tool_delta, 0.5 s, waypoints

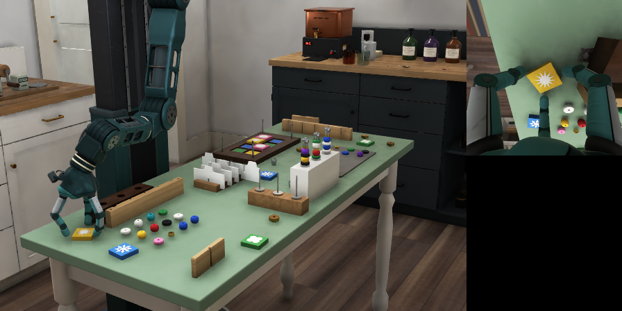R -391 618 1375, 0 100 0, 88 0 48, 69, tips 0 -42 152, 37 21 153, -37 22 153. Base. Camera 644, -1 30 95, 100 2 0

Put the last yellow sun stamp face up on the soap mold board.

R500500510500500500472t500511498i486492497m513492497 B500500500
